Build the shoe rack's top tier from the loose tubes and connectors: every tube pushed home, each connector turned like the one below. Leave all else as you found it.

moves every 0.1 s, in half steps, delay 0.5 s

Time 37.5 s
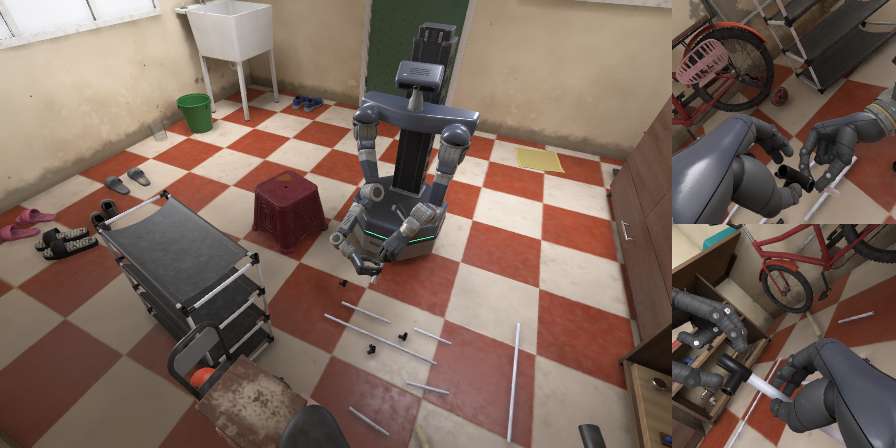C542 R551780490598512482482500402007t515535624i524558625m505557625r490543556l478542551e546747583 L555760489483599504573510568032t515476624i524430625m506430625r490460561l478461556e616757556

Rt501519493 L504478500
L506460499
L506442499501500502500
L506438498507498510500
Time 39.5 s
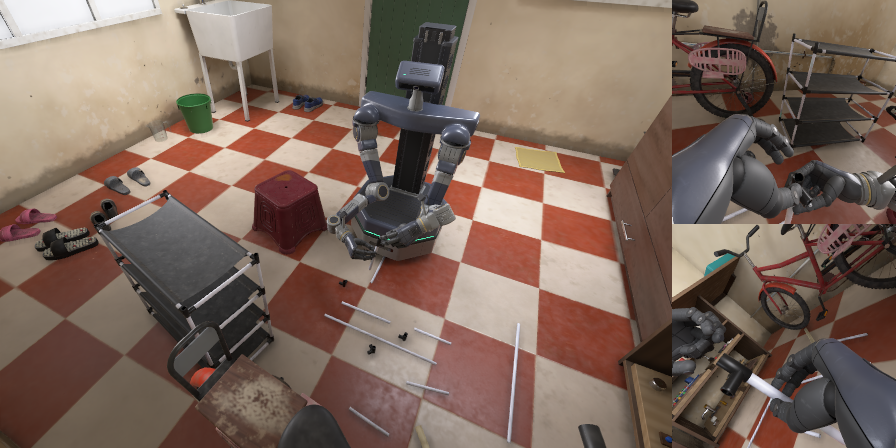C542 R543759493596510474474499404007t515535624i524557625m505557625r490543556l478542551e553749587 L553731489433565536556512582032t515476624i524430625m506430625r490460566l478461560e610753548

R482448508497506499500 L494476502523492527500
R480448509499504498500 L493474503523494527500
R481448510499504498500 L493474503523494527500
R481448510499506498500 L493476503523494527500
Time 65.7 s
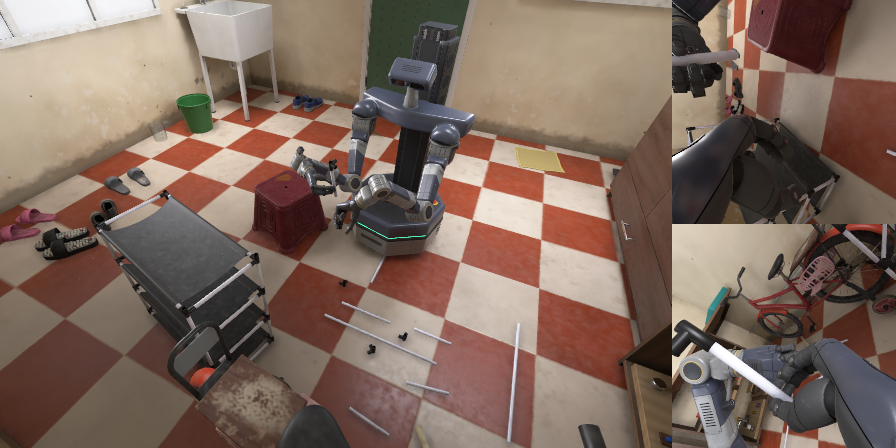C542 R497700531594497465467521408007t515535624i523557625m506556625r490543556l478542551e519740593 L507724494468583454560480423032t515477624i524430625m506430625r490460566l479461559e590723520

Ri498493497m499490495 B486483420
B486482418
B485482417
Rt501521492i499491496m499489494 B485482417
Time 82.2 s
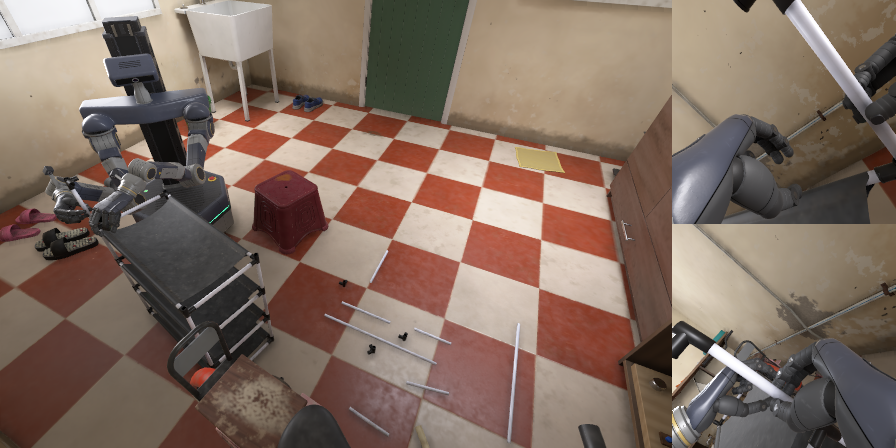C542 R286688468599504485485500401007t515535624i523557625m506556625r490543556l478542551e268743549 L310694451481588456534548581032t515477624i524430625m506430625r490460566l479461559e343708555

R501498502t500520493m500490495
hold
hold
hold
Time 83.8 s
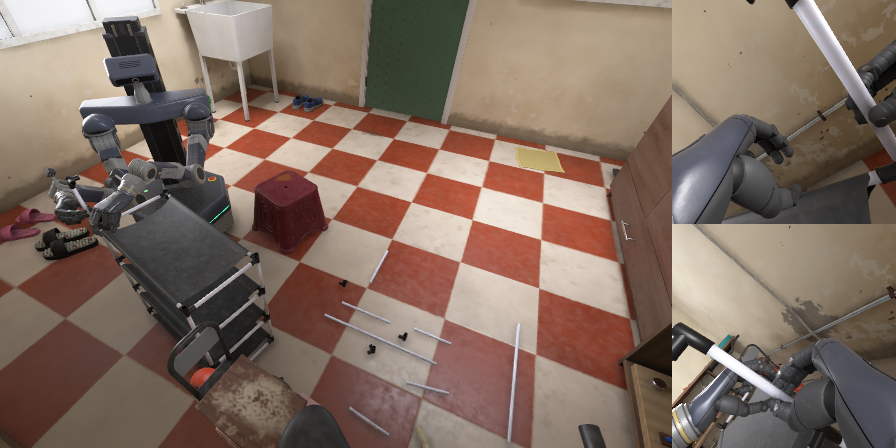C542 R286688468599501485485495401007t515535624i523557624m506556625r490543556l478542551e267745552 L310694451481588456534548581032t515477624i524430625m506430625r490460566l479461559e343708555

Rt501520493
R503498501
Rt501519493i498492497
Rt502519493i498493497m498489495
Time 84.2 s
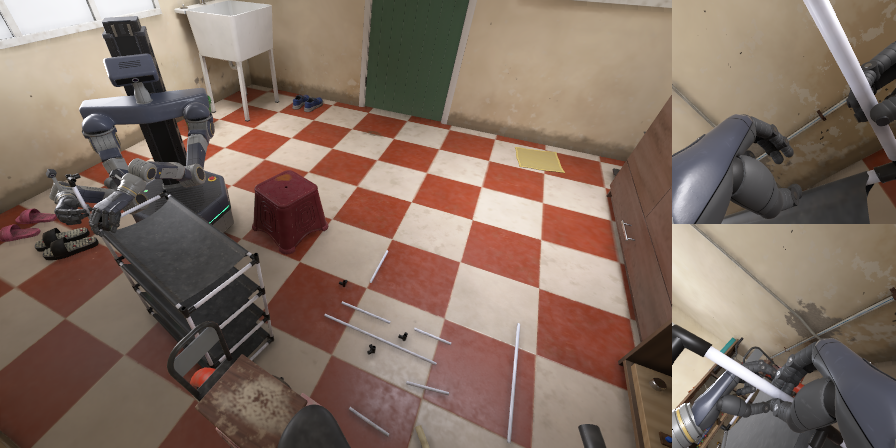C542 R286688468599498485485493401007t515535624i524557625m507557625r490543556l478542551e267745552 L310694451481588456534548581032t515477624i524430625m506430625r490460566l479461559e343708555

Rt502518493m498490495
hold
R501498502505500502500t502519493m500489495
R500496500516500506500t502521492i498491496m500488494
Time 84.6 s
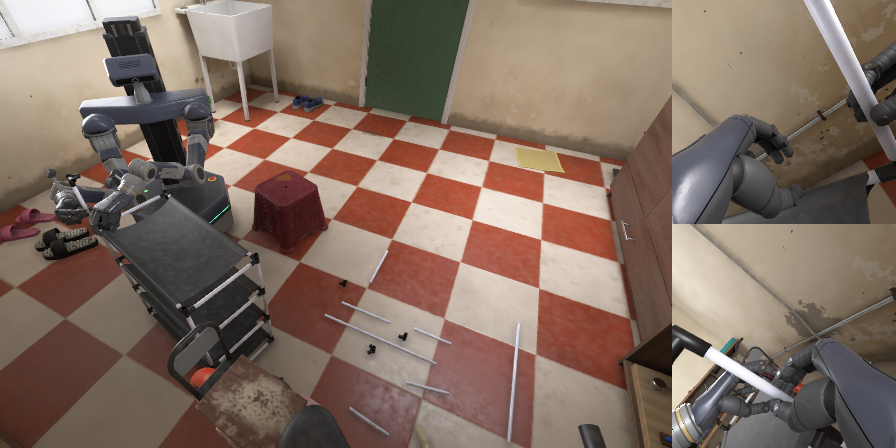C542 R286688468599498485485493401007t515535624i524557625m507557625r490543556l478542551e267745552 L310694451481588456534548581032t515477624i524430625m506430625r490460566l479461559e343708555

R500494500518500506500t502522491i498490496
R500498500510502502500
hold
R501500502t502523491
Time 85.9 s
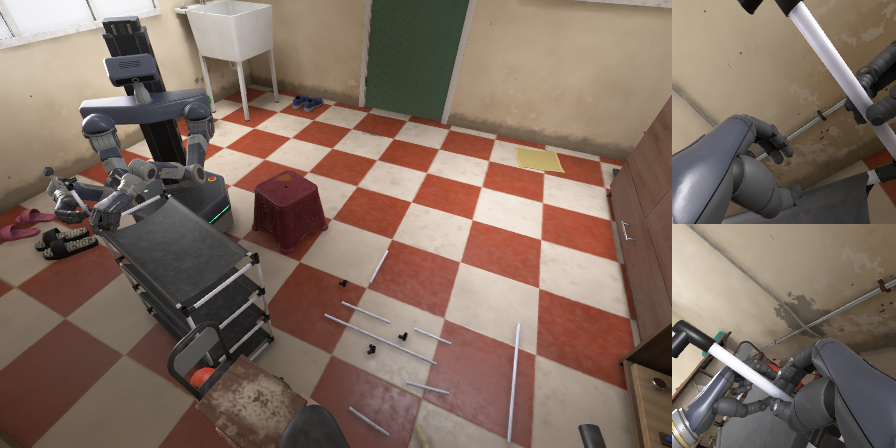C542 R286688468599503484484502401006t515535624i523557624m507557625r490543556l478542551e268743549 L310694451481588456534548581032t515477624i524430625m506430625r490460566l479461559e343708555

R499504503
R499504503
R500502500
R500502500
R501504502
hold
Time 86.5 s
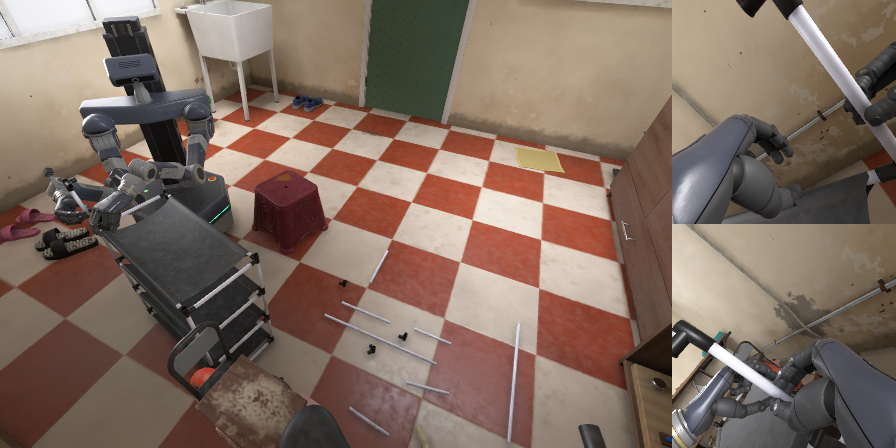C542 R286689467599503484484502401006t515536624i523557624m507557625r490543556l478542551e268743549 L310694451481588456534548581032t515477624i524430625m506430625r490460566l479461559e343708555

hold
hold
R499500503498498501500t500521492m498487494
R501500506490498502500
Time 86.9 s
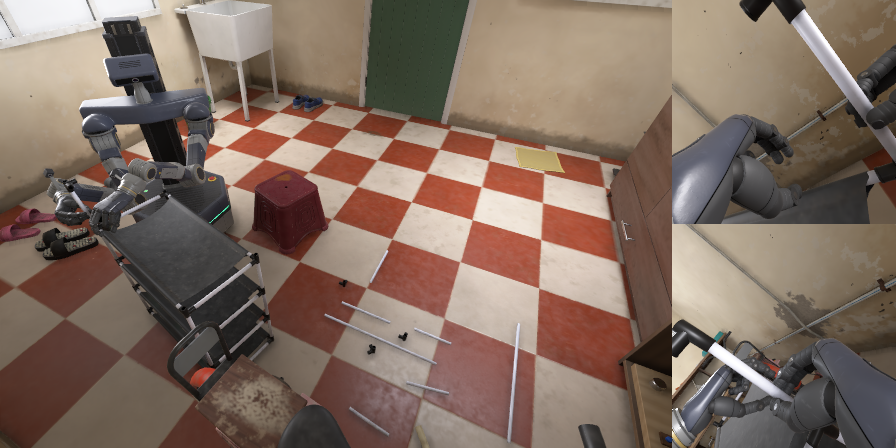C542 R286690467599502485484502401006t515536624i523557625m507557625r490543556l478542551e267744550 L310694451481588456534548581032t515477624i524430625m506430625r490460566l479461559e343708555

R501500506488500503500
R500502504
R499506503
R501506502
R501506502
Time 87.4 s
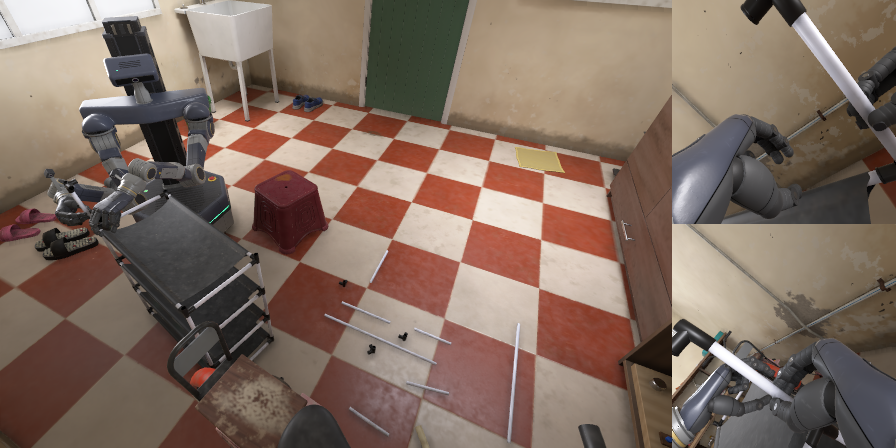C542 R286690468599503485485501401006t516536624i523558625m507557625r490543556l478542551e267744550 L310694451481588456534548581032t515477624i524430625m506430625r490460566l479461559e343708555

R501508502500498500500
R501510502
R500510500
R500510500i499491497m500489494
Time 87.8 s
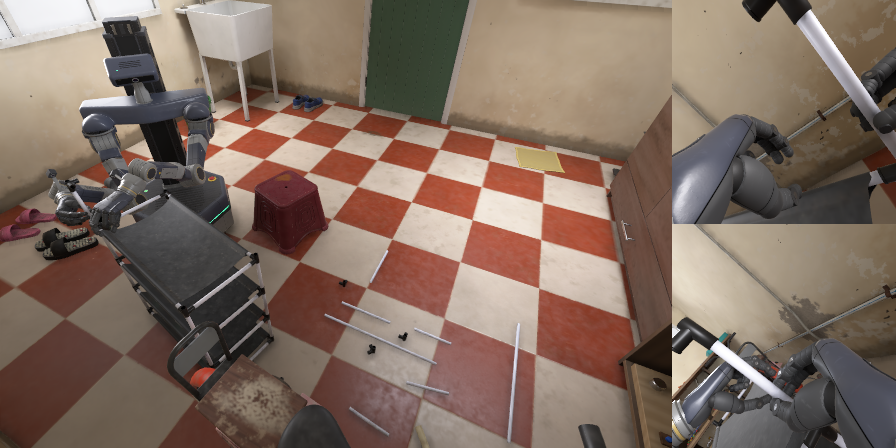C542 R286690468599503485485496401006t515535624i523558625m505556625r490543556l478542551e266745552 L310694451481588456534548581032t515477624i524430625m506430625r490460566l479461559e343708555

hold
hold
Rt498521492
hold
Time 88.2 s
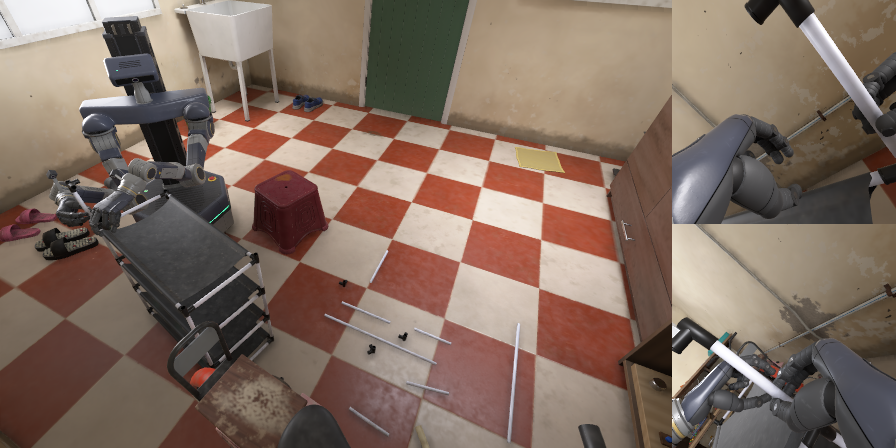C542 R286691468599502485486496401006t516535624i523558625m505556625r490543556l478542551e266746552 L310694451481588456534548581032t515477624i524430625m506430625r490460566l479461559e343708555

R500500500500500500500
hold
R501500502
hold
R501498502500500500500
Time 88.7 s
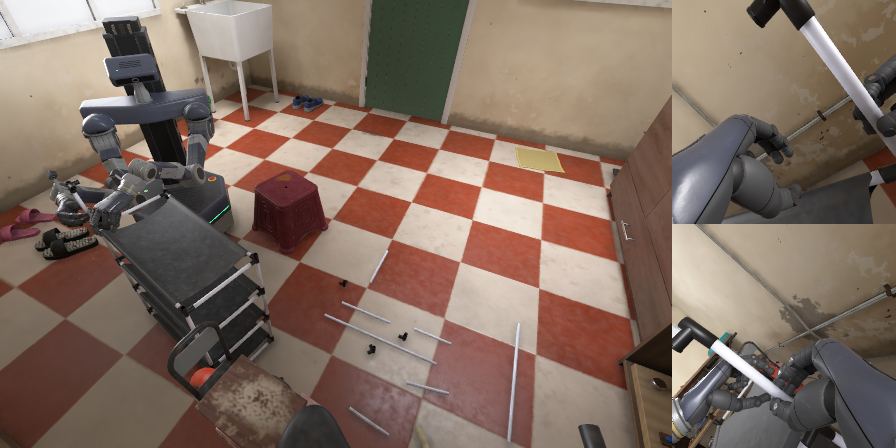C542 R286692468599502485486495401007t516536624i523558625m505556625r490543556l478542551e266746553 L310694451481588456534548581032t515477624i524430625m506430625r490460566l479461559e343708555

hold
hold
hold
hold
Rt499511496i500495498m500494497
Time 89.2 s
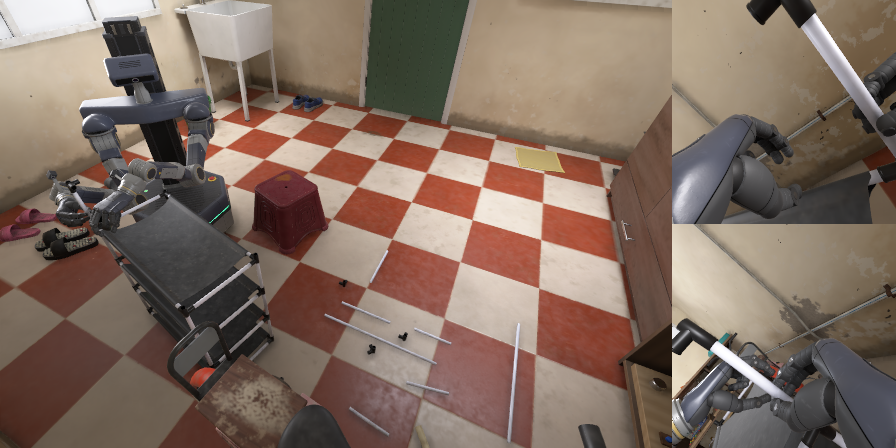C542 R286691468599502485485495401007t515535624i523558625m505556625r490543556l478542551e266746552 L310694451481588456534548581032t515477624i524430625m506430625r490460566l479461559e343708555

Rt501500500i500499500m500499500
Rt500498500i500502500m500501500
Rt500498500i500503500m500503500
Rt499497500i500504500m500504500
Rt499493500i500508500m500510500r500499502l500499501
Rt500490500i500511500m500512500r501496504l501498505
Ri500508500m501510500r500499505l500499504
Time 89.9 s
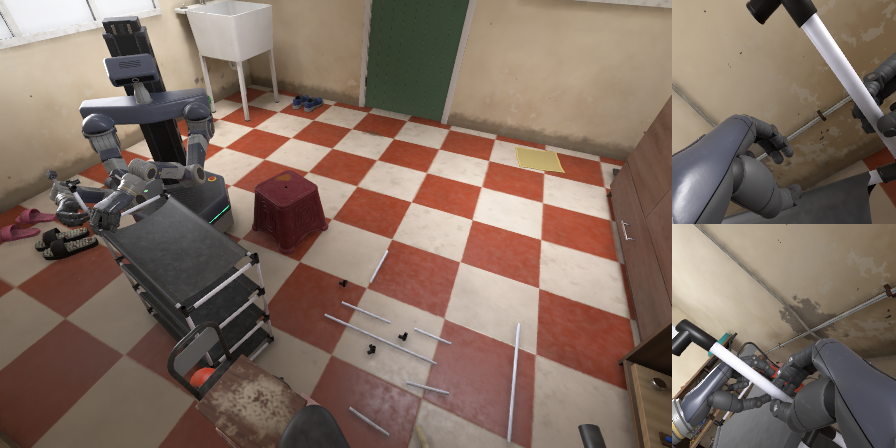C542 R286691468599502485485496401008t515534624i523558625m505557625r490543556l478542551e266746552 L310694451481588456534548581032t515477624i524430625m506430625r490460566l479461559e343708555

Rr500499503l501498504
Rr500501505l501499505
hold
Rl500501503
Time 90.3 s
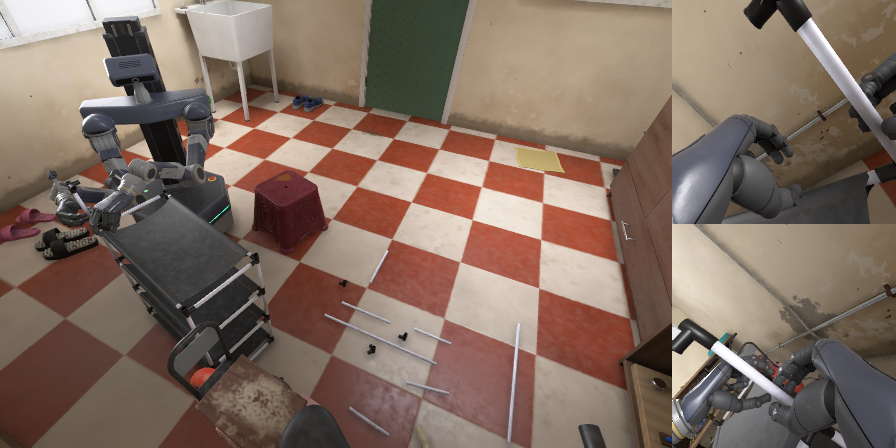C542 R286691468599502485485496401017t515531624i523563625m505562626r490543556l478541551e266746552 L310694451481588456534548581032t515477624i524430625m506430625r490460566l479461559e343708555

Rr500500502l500500501
hold
Rr500499501
Rr500499501
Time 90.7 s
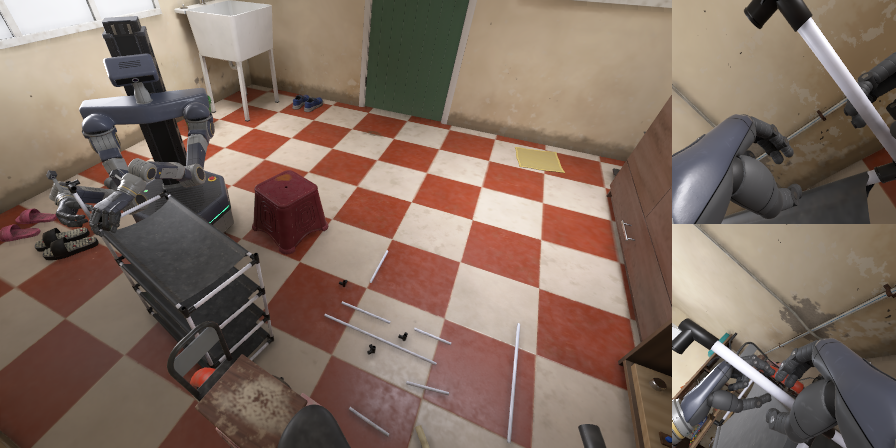C542 R286691468599502485485495401033t515523624i523571625m506571626r490541562l479539557e266746552 L310694451481588456534548581032t515477624i524430625m506430625r490460566l479461559e343708555

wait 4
R486504504501500502500
R470508506
R448504511
R436498514
R456496508
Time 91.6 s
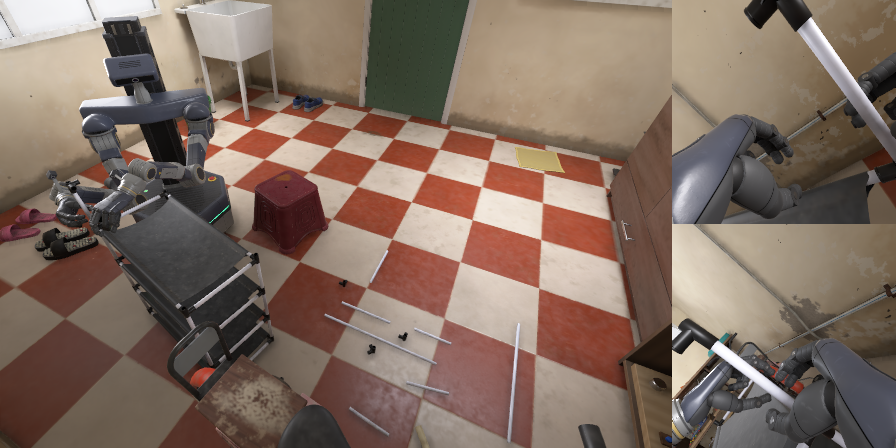C542 R286691468599502485485495401034t515522624i523571625m506571626r490540566l479539559e266746552 L310694451481588456534548581032t515477624i524430625m506430625r490460566l479461559e343708555

R486498502
R501498502
hold
R500496500499498503500t500504500i500497500m500495500
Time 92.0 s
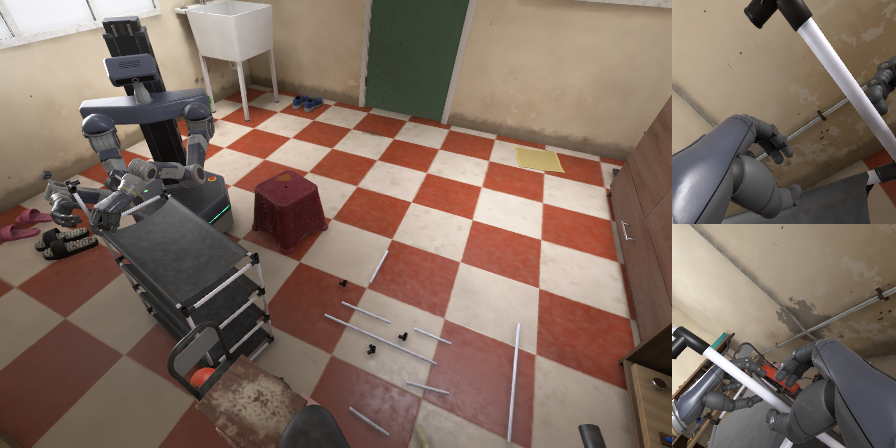C542 R280693469599503485485496401034t515522624i523571625m506571626r490540566l479539559e264746551 L310694451481588456534548581032t515477624i524430625m506430625r490460566l479461559e343708555

R493486494493494514500t500505500i500496500m500494500
R485472489486490523500
R480464489484488529500t500504500i501496500m500494499
R482464488483488531500t500504500i501496500m500494499
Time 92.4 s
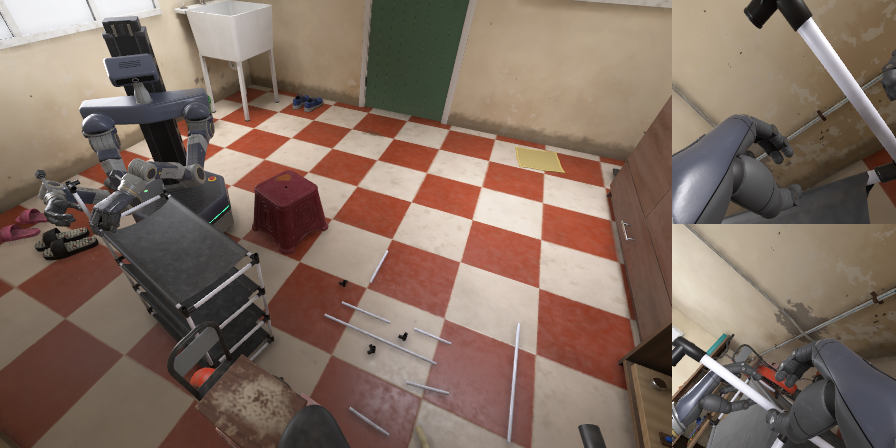C542 R274692470599502485485496401034t515522624i523571625m506571626r490540566l479539559e262746550 L310694451481588456534548581032t515477624i524430625m506430625r490460566l479461559e343708555

R489462489483488531500t500504500i500496500m500495500
R497458493485488530500t500504500i500496500m500496500
R504454494484490529500t500504500i500496500m500496500
R509454496482490529500t500504500i500496500m500495500
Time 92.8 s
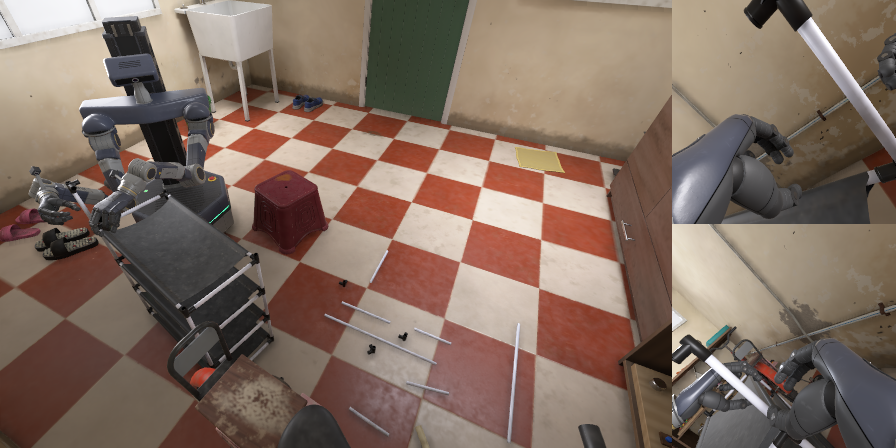C542 R272690469599511489490490401025t515526624i523567625m506566626r490540566l479539559e259742544 L310694451481588456534548581032t515477624i524430625m506430625r490460566l479461559e343708555

R512452497483488531500t500504500i500496500m500495500
R514450498485488530500t500504500i500496500m500496500
R516450497484488529500t500504500i500496500m500495500
R517452499484488529500t500504500i500495500m500496500
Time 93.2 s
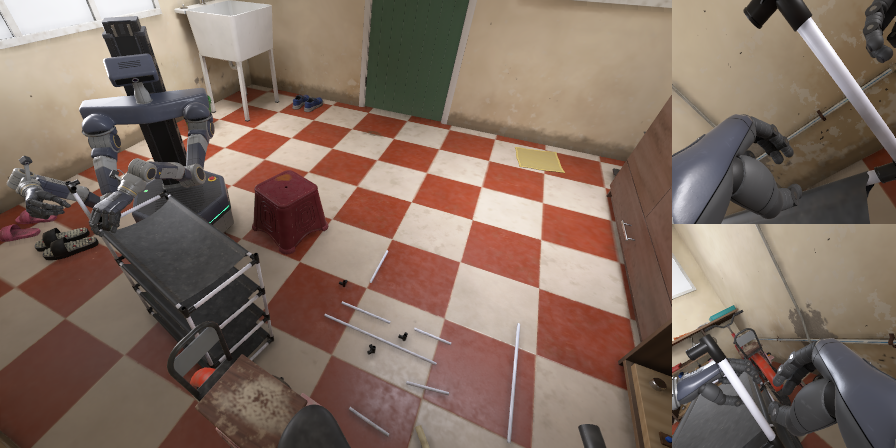C542 R270682466594535496505475403015t515531624i524562625m506560625r490540566l479539559e253732532 L310694451481588456534548581032t515477624i524430625m506430625r490460566l479461559e343708555

R515452500485488530500t500504500i500495500
R517450499483488531500t500505500i500495500
R517450499482488529500t500502500i500499500
R519452498484488529500t501510496i498495498m500495497r500500499l500501499
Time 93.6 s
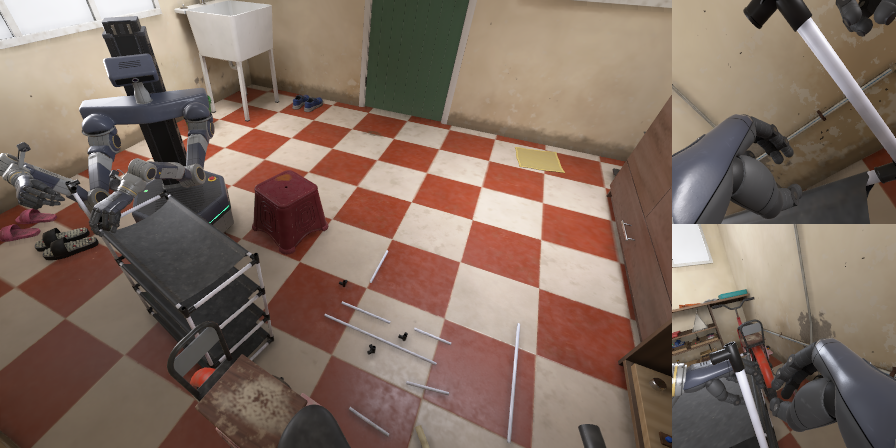C542 R272672465583555498521466408005t515536624i524557625m506554625r490540566l479539559e248720523 L310694451481588456534548581032t515477624i524430625m506430625r490460566l479461559e343708555

R517452499484488529500t502523490i497489495m499489494r500500497l500501498
R518454501482488529500t504534481i495483492m498483490l501500497
R521460504482488529500t503526487i496486494m499487493r500500497l501501497
R527466506484488529500t502516493i497491496m500493496r500500497
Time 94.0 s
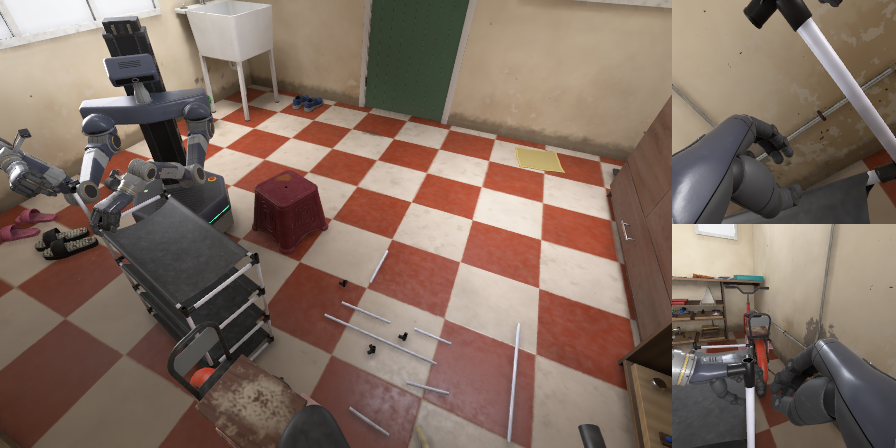C542 R274664465571571498536462415000t515540624i524552625m506551625r490540566l479539559e245706518 L310694451481588456534548581032t515477624i524430625m506430625r490460566l479461559e343708555

R532472508484490529500t500505498i498496499m499500500r500500497l501501498
R535478511482490529500t499496500i502498499m500504502r500500497l500500498
R537484515482488529500t499496500i500499500r500500497l500500498
R537488515486488528500r499501498
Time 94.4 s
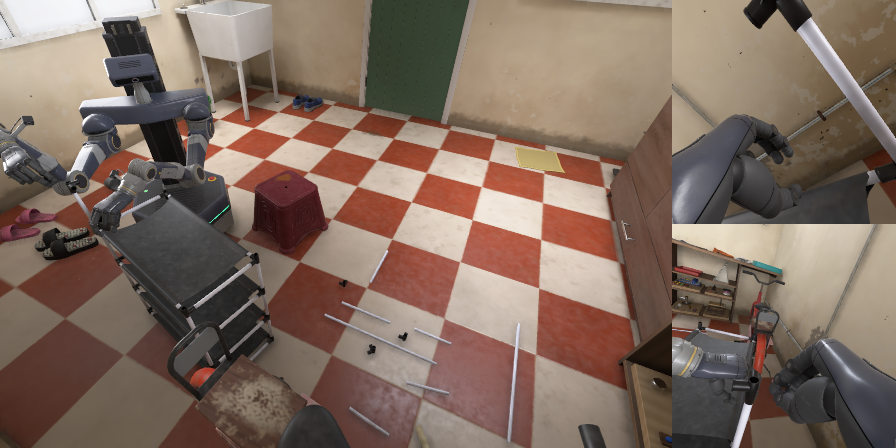C542 R277654464554584494552462424000t515546623i524550625m505547623r490540564l479539557e243691515 L310694451481588456534548581032t515477624i524430625m506430625r490460566l479461559e343708555

R524492509490492517500
Rt499498500r499501501l500500501
Rt499498500r500501501
Rm499503501r500501501
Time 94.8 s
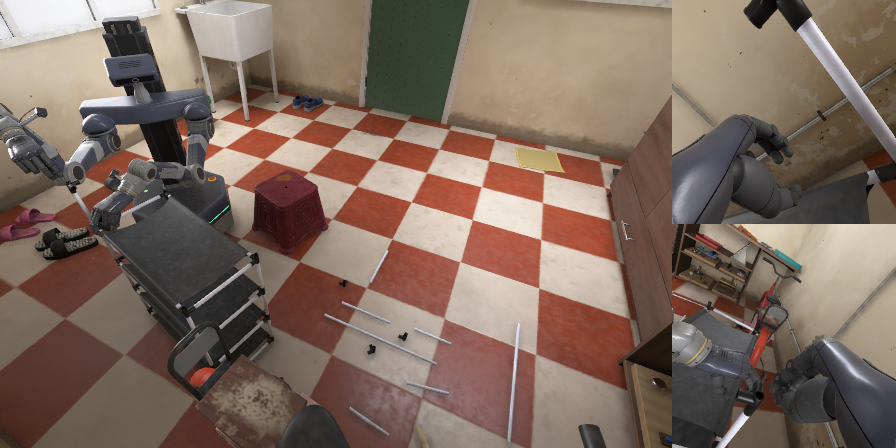C542 R284648466532594485568467435000t516546622i525552626m505547623r491540560l479540554e244681515 L310694451481588456534548581032t515477624i524430625m506430625r490460566l479461559e343708555

R502500504m499503502
R502510504t499498501r500500501
R503520503
R503524501
R503522501
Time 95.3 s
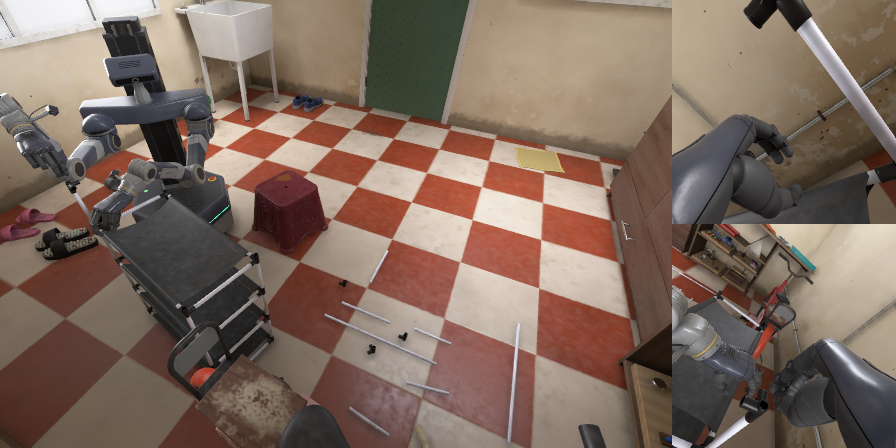C542 R287647467522596481575471440000t516545622i525552626m505547623r490541559l478540554e246677516 L310694451481588456534548581032t515477624i524430625m506430625r490460566l479461559e343708555

R502512504
R502504504
hold
Ri499499499
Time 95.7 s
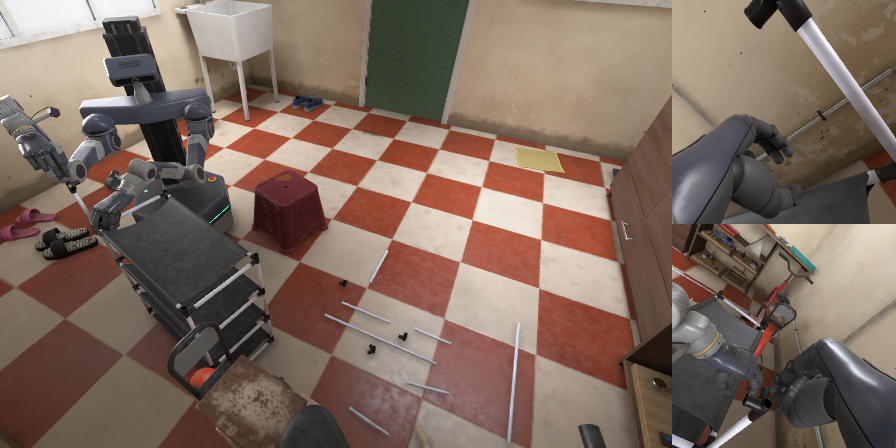C542 R288649467523596481574470440000t516544622i525552626m504548625r490541560l478540554e247679516 L310694451481588456534548581032t515477624i524430625m506430625r490460566l479461559e343708555

Rm501500500
Ri499499499
R501504502t499500500i500498500
R501510502t499500500
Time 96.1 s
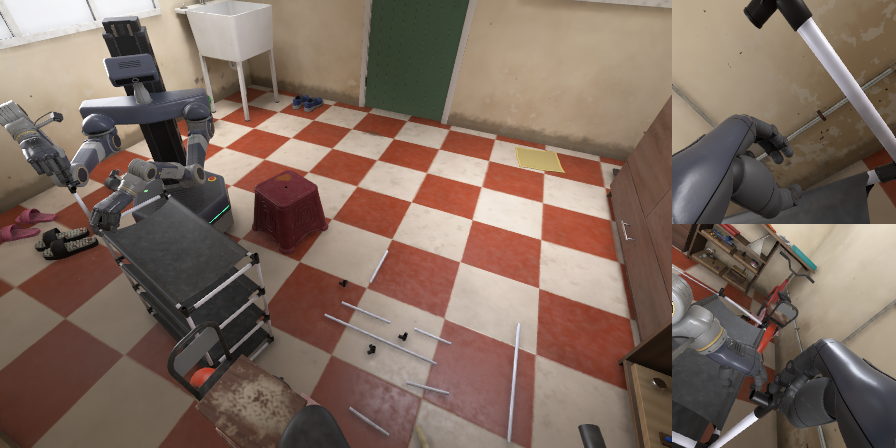C542 R288653467523596481574470440000t515543622i524552626m504549625r490541560l478540554e247683516 L310694451481588456534548581032t515477624i524430625m506430625r490460566l479461559e343708555

R500514500
R500516500t500505499i499496498m500498499l501500501
R501518502t502515494i497492496m499493496
R500522500t503524489i496487494m499489494r500501498l500500499
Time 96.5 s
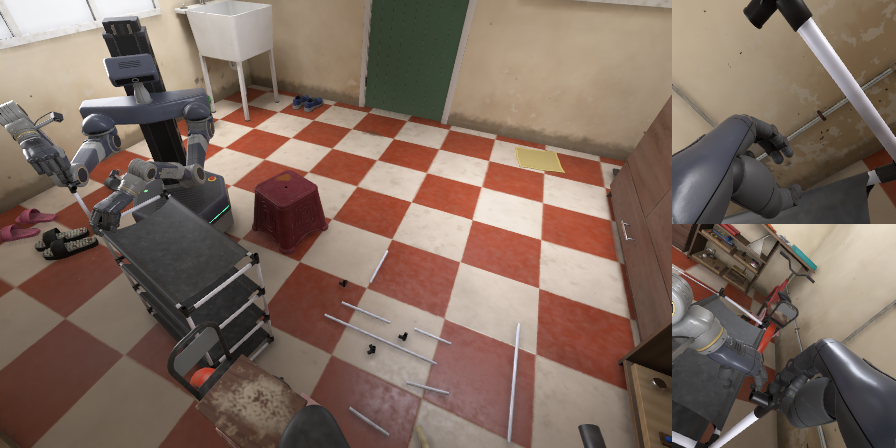C542 R288653467523596481574470440000t515543622i524552625m505549625r490541560l478540554e247683516 L310694451481588456534548581032t515477624i524430625m506430625r490460566l479461559e343708555

R500524500l500500498
R500522500t503521490m500490495r500501497
R502522499m497491496r500501497l500501498
R502526499
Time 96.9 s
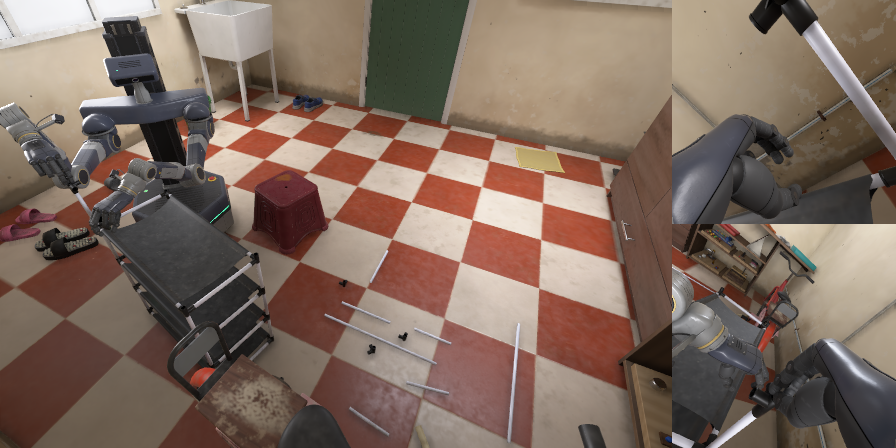C542 R288655467523595480574470440000t515544622i524551625m505549624r490541561l479540555e247685515 L310694451481588456534548581032t515477624i524430625m506430625r490460566l479461559e343708555

R502524499m498490496l500501498
R500522500
R499524498
hold
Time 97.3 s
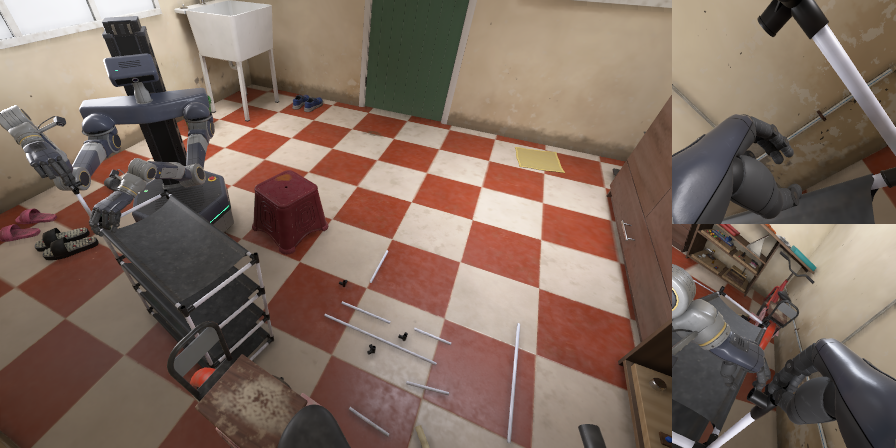C542 R288657467523595480574469440000t517548622i526551625m507547622r490542558l478540553e247687515 L310694452481588456534548581032t515477624i524430625m506430625r490460566l479461559e343708555

hold
hold
R501526497
R501530497
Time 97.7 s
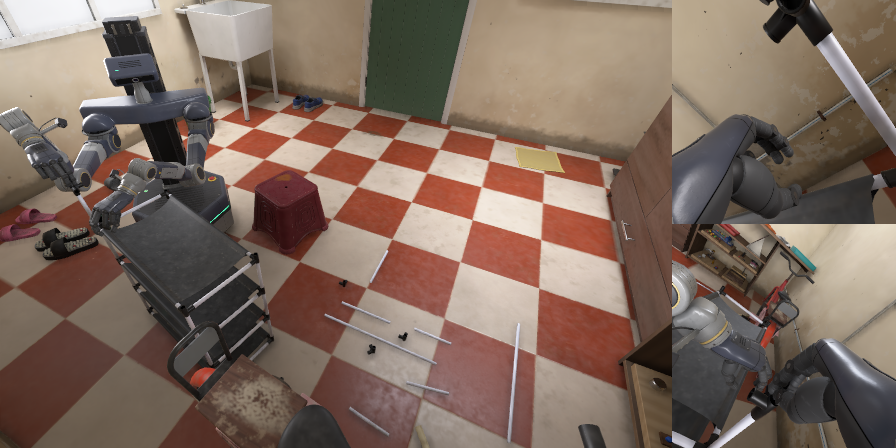C542 R288658467524595479574469441000t517548622i526551625m507546622r490543556l478541551e247689515 L310694452481588456534548581032t515477624i524430625m506430625r490460566l479461559e343708555

R501532497
R501532497
R501534497
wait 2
R500534496
